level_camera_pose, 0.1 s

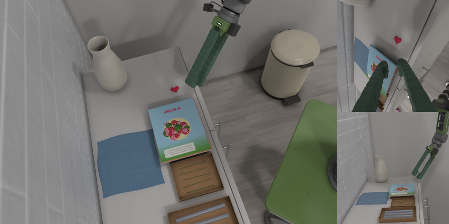R 10 823 586, -47 74 -48, 52 67 52, 27. Camera 907, -9 87 49, 99 10 0
R503706396453574452552567552027

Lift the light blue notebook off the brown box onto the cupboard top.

R503706396452574453552567552027
